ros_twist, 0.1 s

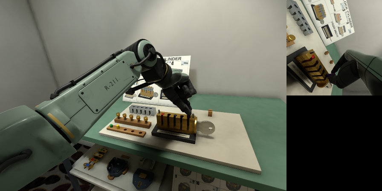R 538 31 129, 27 -44 -85, 91 42 7, 0, tips 20 41 149, 22 67 150, 8 54 76, -13 52 68. Camera 155 -201 358, 58 73 -36, 75 -65 -10

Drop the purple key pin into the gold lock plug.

twist: {linear: {x: 0.002, y: 0.004, z: -0.019}, angular: {x: 0.00, y: 0.00, z: 0.00}}
gripper: {position: 0.000}
thumb: {thumb_x: 0.000, thumb_y: 0.000, thumb_z: 0.000}
index: {index_x: 0.000, index_y: 0.000, index_z: 0.000}
middle: {middle_x: 0.000, middle_y: 0.000, middle_z: 0.000}
ring: {ring_x: 0.000, ring_y: 0.000, ring_z: 0.000}
